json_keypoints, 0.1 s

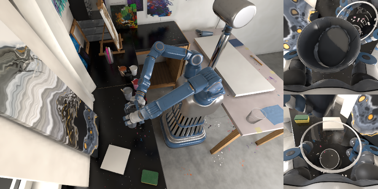R 603 212 137, 47 78 -41, 86 -51 0, 81, tips 0 -52 116, 15 52 117, -15 50 117. L 619 304 214, 49 -30 -82, -85 -35 -39, 53, tips 0 38 116, 15 -39 118, -15 -36 117. Camera 604 714 972, -7 -61 -79, -99 16 -3
{"right": {"points": [547.4, 117.8, 186.4, 560.1, 237.5, 137.1, 646.6, 186.2, 137.4], "thumb": [0.0, -52.3, 115.9], "index": [15.4, 51.6, 117.1], "middle": [-15.1, 50.2, 117.4]}, "left": {"points": [559.9, 339.9, 312.0, 588.1, 291.5, 199.7, 650.1, 317.3, 227.8], "thumb": [0.0, 38.0, 115.6], "index": [15.0, -38.7, 117.6], "middle": [-15.4, -36.2, 117.4]}}

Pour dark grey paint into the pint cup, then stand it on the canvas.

{"right": {"points": [547.5, 117.5, 186.3, 566.5, 233.5, 137.0, 640.4, 189.7, 137.4], "thumb": [0.0, -49.2, 116.2], "index": [14.3, 48.1, 117.2], "middle": [-14.7, 48.2, 117.4]}, "left": {"points": [562.5, 336.3, 312.8, 596.5, 292.6, 202.4, 646.6, 310.3, 226.1], "thumb": [0.0, 30.7, 113.9], "index": [15.2, -31.8, 116.5], "middle": [-15.3, -30.6, 116.3]}}
